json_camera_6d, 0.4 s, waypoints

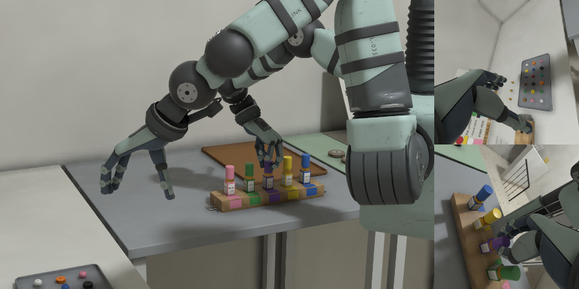R 125 49 1762, 0 96 30, 82 17 -55, 11, tips 7 28 103, 22 50 105, 5 52 105, -9 34 49. L -119 70 1127, 0 96 29, 92 11 -36, 81, tips 13 10 103, 18 -89 104, 3 -89 105, -11 -90 102. Base. Camera 1444, 0 -96 -29
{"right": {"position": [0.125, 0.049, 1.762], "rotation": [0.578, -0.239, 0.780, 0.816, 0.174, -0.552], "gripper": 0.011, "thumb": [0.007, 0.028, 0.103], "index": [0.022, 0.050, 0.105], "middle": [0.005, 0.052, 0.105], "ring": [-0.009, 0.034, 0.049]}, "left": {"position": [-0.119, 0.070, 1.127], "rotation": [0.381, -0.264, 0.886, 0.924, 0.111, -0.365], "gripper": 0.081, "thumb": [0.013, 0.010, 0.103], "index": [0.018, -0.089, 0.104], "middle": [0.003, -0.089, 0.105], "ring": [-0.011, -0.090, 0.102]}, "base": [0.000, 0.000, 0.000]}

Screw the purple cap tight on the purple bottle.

{"right": {"position": [0.125, 0.048, 1.761], "rotation": [0.767, -0.187, 0.614, 0.641, 0.232, -0.731], "gripper": 0.000, "thumb": [0.020, 0.051, 0.093], "index": [0.018, 0.039, 0.100], "middle": [0.004, 0.038, 0.098], "ring": [-0.009, 0.035, 0.047]}, "left": {"position": [-0.119, 0.070, 1.127], "rotation": [0.381, -0.264, 0.886, 0.924, 0.112, -0.364], "gripper": 0.081, "thumb": [0.013, 0.010, 0.103], "index": [0.018, -0.089, 0.104], "middle": [0.003, -0.089, 0.105], "ring": [-0.011, -0.090, 0.102]}, "base": [0.000, 0.000, 0.000]}
